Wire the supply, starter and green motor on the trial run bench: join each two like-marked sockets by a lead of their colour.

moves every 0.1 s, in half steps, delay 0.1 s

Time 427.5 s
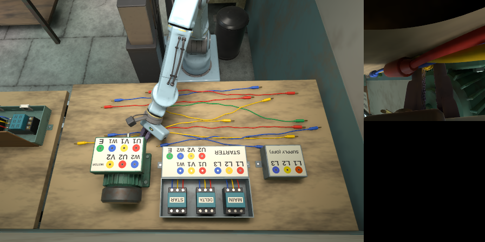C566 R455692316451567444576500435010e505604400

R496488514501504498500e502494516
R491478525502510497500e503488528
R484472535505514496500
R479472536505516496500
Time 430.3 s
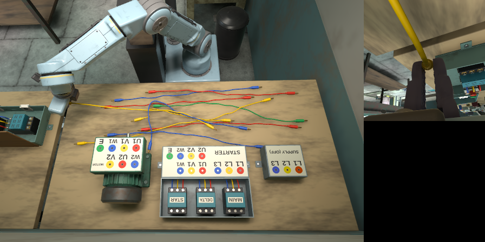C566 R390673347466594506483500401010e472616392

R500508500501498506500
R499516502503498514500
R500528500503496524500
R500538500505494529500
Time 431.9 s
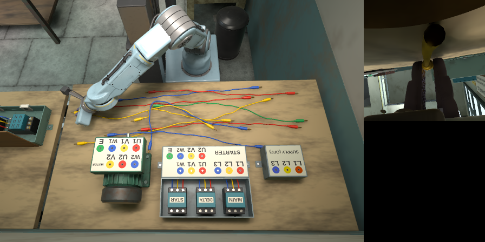C566 R389692347425567505494500400010e491619378

hold
hold
hold
hold
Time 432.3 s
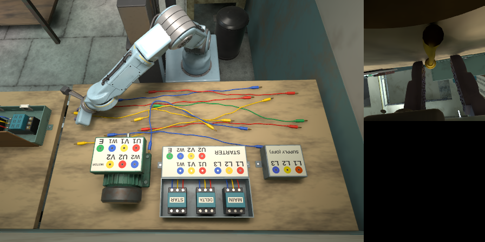C566 R389692347425566505494500400031e491619378

hold
hold
R500496500
R500490500
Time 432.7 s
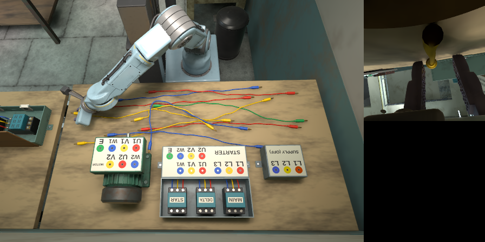C566 R390692347425567505494500400031e491619378

R502480501500496500500
R504470501500492500500
R512458496500484500500
R522454488500478500500
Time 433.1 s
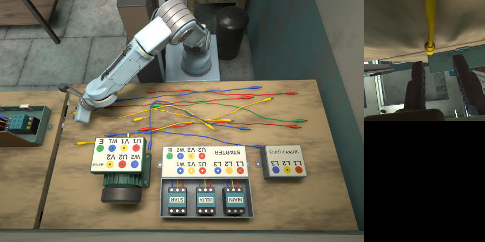C566 R390687347425566501498500400031e491616381

R536454481500472500500
R549462473500466500500
R557470468500464500500
R561478466500464500500
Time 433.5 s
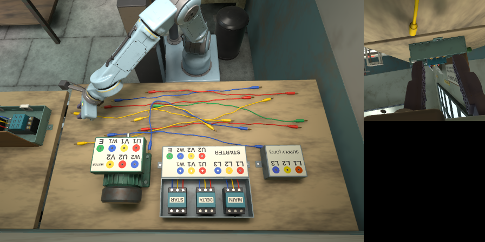C566 R399677342427566484521500402031e495608392

R564488465501464498500
R566494465501464498500
R565502464500464500500
R561510466500464500500
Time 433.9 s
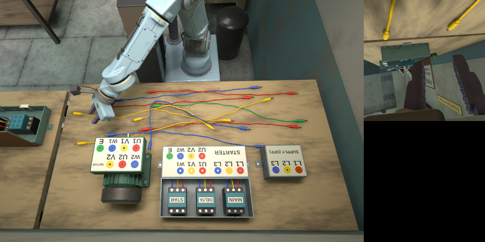C566 R413675334434567465547501412031e498603402

R552520472500466500500
R544526476498468499500
R534526481499470497500
R522524488501476498500
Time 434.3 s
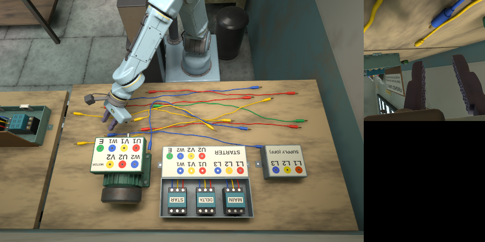C566 R425679328445567449568500427031e498602406

R512518493500486500500
R508514496500492500500
hold
R500502500
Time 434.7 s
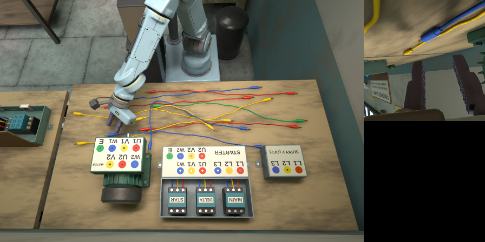C566 R427683327451567444575500434031e495602407

hold
hold
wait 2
R494508494
R489516491
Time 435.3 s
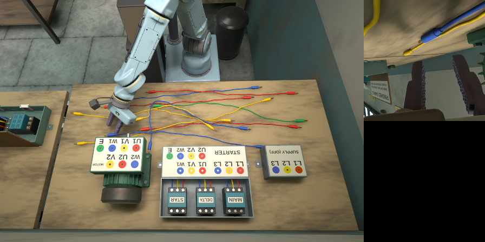C566 R427683327451567444575500434031e495602407

R484526485
R482532483500498500500
R487532487
R495522497
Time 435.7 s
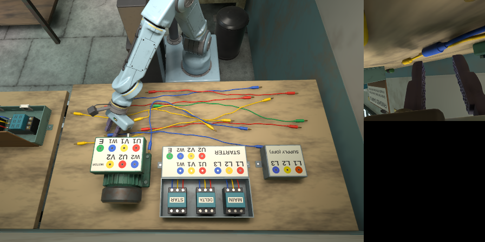C566 R424689323451567444576500435031e493605401

R501516498
R500512500
hold
hold
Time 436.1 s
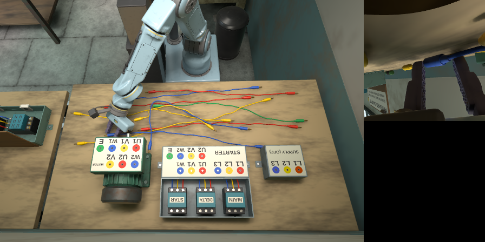C566 R423691323451567443576500435031e493606397

hold
R500506500502500501469
hold
hold
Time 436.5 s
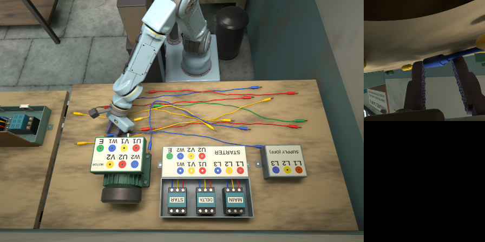C566 R424691323452566443576499435028e494606397

hold
hold
hold
hold
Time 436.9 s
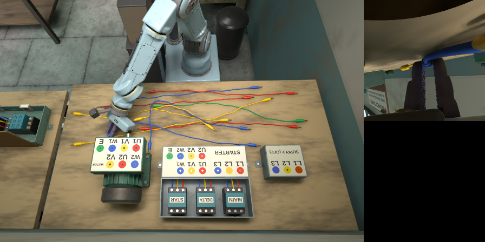C566 R424691323451566443576499435010e494606397

hold
hold
R495502504503502499500
R491496506504504498500
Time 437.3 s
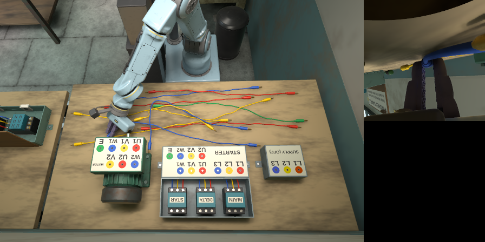C566 R424691323451566443576499435010e494606397

R489488509508512496500
R491478511509518494500
R490470512509522489500
R487466513512528486500
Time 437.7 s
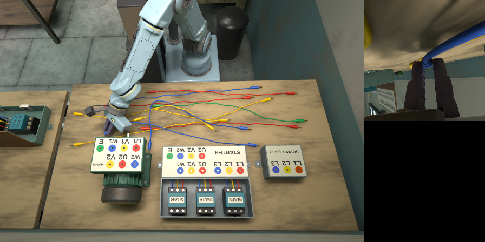C566 R422688325449571452569500428010e491605400

R484464513512532486500
R485466512510530485500
R484464513511530483500
R484462513509532482500
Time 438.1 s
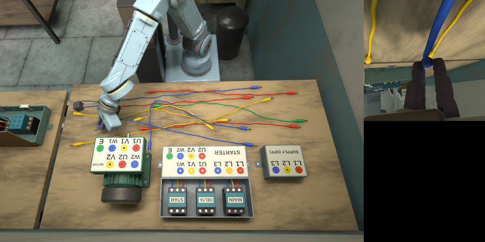C566 R418680328449580470551500414010e487605404

R483464511507532483500
R481462511507532483500
R482464510508530481500
R482462510506530480500
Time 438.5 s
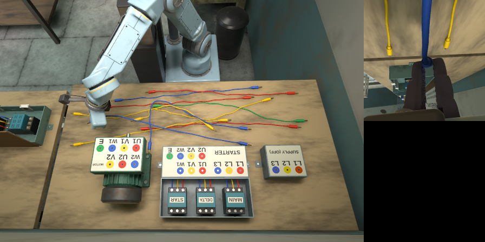C566 R415672330455588486529500404010e484606402

R486462507505532482500
R489462505502532482500
R494460501500532481500
R497458501500532481500
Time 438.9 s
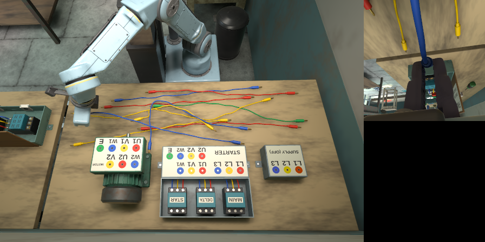C566 R412663331467594498506500400010e480610397

R504460493500530481500
R510462492499530480500
R514462490496532481500
R518464488496532481500
